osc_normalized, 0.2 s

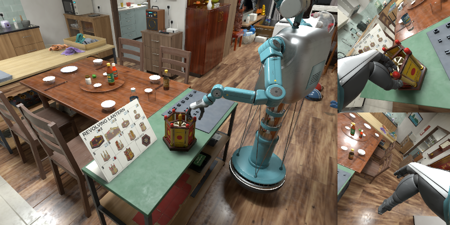R 460 -109 691, 0 0 -100, 100 0 0, 96, tips 15 -12 123, 21 106 124, 4 106 125. L 176 662 191, 2 0 -100, -70 -71 -2, 38, tips 15 -21 125, 21 -73 126, 4 -75 125. Base. Camera -550 1433 927, 65 -51 -55, -62 -79 0

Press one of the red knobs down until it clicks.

[0.000, 0.000, 0.000, 0.000, 0.000, 0.000, -1.00, 0.000, 0.000, 0.000, 0.000, 0.000, 0.000, 0.000, 0.000, 0.000, 0.000, 0.000, 0.000, 0.000, 0.000, 0.000, 0.22, 0.000, 0.000, 0.000, 0.000, 0.000, 0.000, 0.002, 0.008, 0.000, 0.000, 0.000, 0.000]
